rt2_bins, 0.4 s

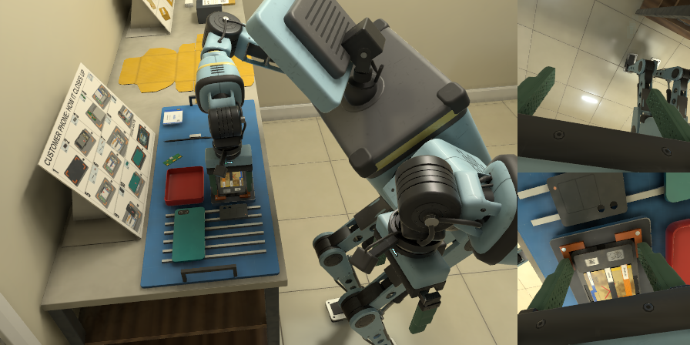R 438 -80 858, 0 0 -100, 98 -18 0, 78. L 279 425 1067, 0 0 -100, 0 -100 0, 110. Base. Camera 557 736 1662, -17 -72 -68, -96 27 -4

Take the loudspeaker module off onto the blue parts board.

0 128 128 128 129 130 128 135 128 128 128 128 128 128 0 128 128 128
